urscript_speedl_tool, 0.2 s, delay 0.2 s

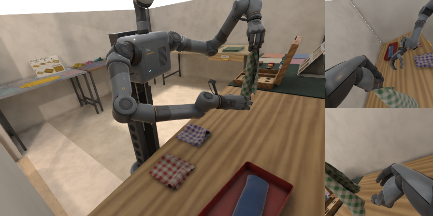R 350 379 728, 57 34 75, 80 -1 -60, 36, tips 17 21 124, 26 73 124, 6 73 125, -15 73 121. L 438 171 869, -2 100 -7, 12 7 99, 0, tips 13 -41 124, 24 -48 124, 6 -50 126, -13 -48 121. Base. Camera 1379, -5 47 88, 99 11 0

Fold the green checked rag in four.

speedl(in_tool([0.000, 0.000, 0.000, 0.00, 0.00, 0.00]), a=5) # right
rq_move(161) # right
set_thumb([0.000, 0.000, 0.000]) # right
set_index([0.000, 0.000, 0.000]) # right
set_middle([0.000, 0.000, 0.000]) # right
set_ring([0.000, 0.000, 0.000]) # right
speedl(in_tool([0.000, 0.000, 0.000, 0.00, 0.00, 0.00]), a=5) # left
rq_move(255) # left
set_thumb([0.000, 0.000, 0.000]) # left
set_index([0.000, 0.000, 0.000]) # left
set_middle([0.000, 0.000, 0.000]) # left
set_ring([0.000, 0.000, 0.000]) # left
set_base([0.000, 0.000, 0.00])
